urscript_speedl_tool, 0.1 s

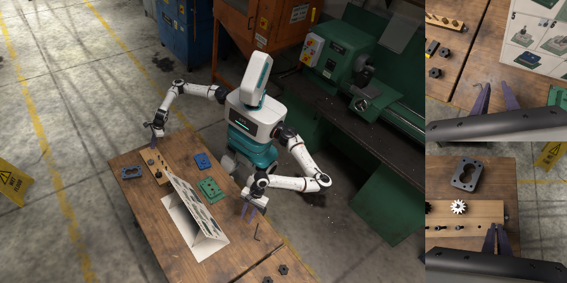R -328 1377 1170, -28 95 -13, -41 1 91, 7. L 224 1311 650, -17 94 -29, -86 0 52, 32. Base. Camera 2310, 3 75 66, 100 -4 0

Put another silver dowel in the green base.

speedl(in_tool([0.043, -0.001, -0.133, 0.00, 0.00, 0.00]), a=5) # right
rq_move(255) # right
speedl(in_tool([0.000, 0.000, 0.000, 0.00, 0.00, 0.00]), a=5) # left
rq_move(191) # left
set_base([0.000, 0.000, 0.00])
